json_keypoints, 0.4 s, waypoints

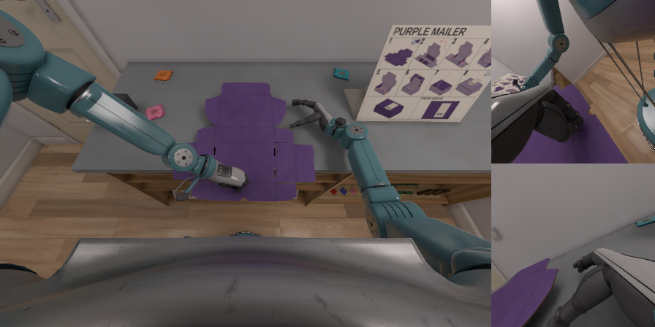R 620 -190 798, 20 93 -30, 98 -19 6, 96, tips 15 -13 123, 21 106 124, 4 106 125. L 327 26 765, 0 -14 -99, 2 99 -14, 0, tips 12 -43 121, 23 -48 125, 4 -51 126. Base. Head 0 63. Camera 156 0 1280, 45 0 -89, 0 -100 0
{"right": {"points": [596.2, -301.9, 834.0, 562.8, -179.1, 794.4, 676.6, -200.8, 801.2], "thumb": [15.1, -12.5, 122.9], "index": [21.2, 105.7, 124.2], "middle": [4.1, 106.4, 125.3]}, "left": {"points": [327.2, 43.3, 884.1, 327.1, 36.1, 763.8, 326.6, 16.3, 766.7], "thumb": [11.7, -43.3, 121.1], "index": [22.7, -47.6, 124.8], "middle": [3.8, -50.6, 126.1]}, "base": [0.0, 0.0, 0.000], "head": [0.000, 1.101]}

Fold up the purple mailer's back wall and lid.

{"right": {"points": [594.4, -265.7, 831.0, 560.4, -143.3, 790.7, 674.2, -164.2, 798.0], "thumb": [15.7, -12.7, 122.2], "index": [21.2, 105.6, 124.3]}, "left": {"points": [327.3, 43.2, 874.1, 327.1, 36.2, 753.9, 326.6, 16.4, 756.7], "thumb": [12.0, -42.4, 121.6], "index": [22.6, -48.5, 125.1], "middle": [4.1, -49.4, 125.7]}, "base": [0.2, -0.2, 0.000], "head": [-0.006, 1.099]}
